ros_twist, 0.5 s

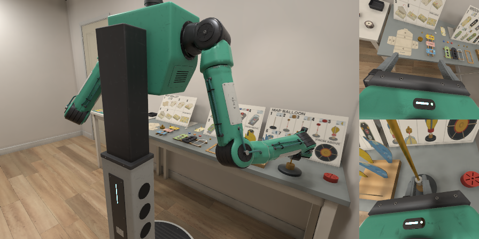R 476 -563 91, 76 10 -64, 13 -99 -1, 17. L 330 560 302, 76 -23 -61, -17 -97 15, 110. Base. Camera -557 -529 500, 81 53 -26, 55 -83 2

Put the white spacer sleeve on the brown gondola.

right_twist: {linear: {x: 0.000, y: 0.000, z: -0.050}, angular: {x: 0.00, y: 0.00, z: 0.00}}
right_gripper: {position: 0.000}
left_twist: {linear: {x: 0.000, y: 0.000, z: 0.000}, angular: {x: 0.00, y: 0.00, z: 0.00}}
left_gripper: {position: 0.110}
cmd_vel: {linear: {x: 0.000, y: 0.000}, angular: {z: 0.000}}
